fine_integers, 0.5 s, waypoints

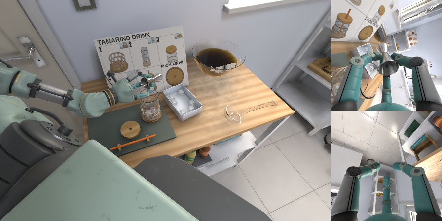R 449 -346 200, 42 -4 -91, 54 82 21, 34, tips 0 -25 146, 21 12 147, -22 13 147. L 442 377 192, 96 -25 -15, 18 13 97, 25, tips 0 20 147, 19 -11 146, -17 -10 146. Base. Head 35 52. Camera 85 43 631, 50 35 -79, 57 -82 0
44885,-34604,19970,8315,25823,1300,3361,0,-2491,14648,2123,1221,14682,-2166,1251,14653,44168,37732,19182,13216,12128,8371,2528,0,1983,14652,1928,-1134,14640,-1698,-1005,14615,0,0,0,6094,9126

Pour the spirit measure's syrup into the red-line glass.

44843,-34609,19990,8314,25821,1301,3380,0,-2541,14665,2161,1230,14694,-2145,1227,14694,40896,45316,19435,10930,16751,7641,1050,0,1209,14316,816,-462,14108,-645,-432,14125,-1,3,-2,6086,9116
